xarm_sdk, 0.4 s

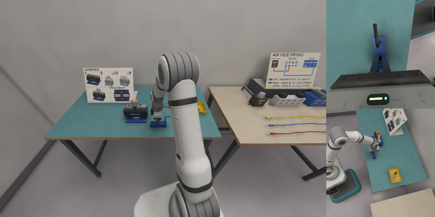R 558 -3 46, 0 0 -100, -96 28 0, 8. Base. Head -17 41. Camera 5 126 669, 72 -21 -66, -29 -96 0
arm.set_servo_cartesian([557.8, -2.8, 46.5, 180.0, -0.1, -106.5])
arm.set_gripper_position(64)
base.move(0.0, 0.0, 0.0)
head.move(-16.6, 41.4)

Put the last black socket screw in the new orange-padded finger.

arm.set_servo_cartesian([594.8, 20.3, 109.4, 180.0, -0.1, -106.5])
arm.set_gripper_position(0)
base.move(0.1, 0.0, 0.0)
head.move(-16.6, 41.3)
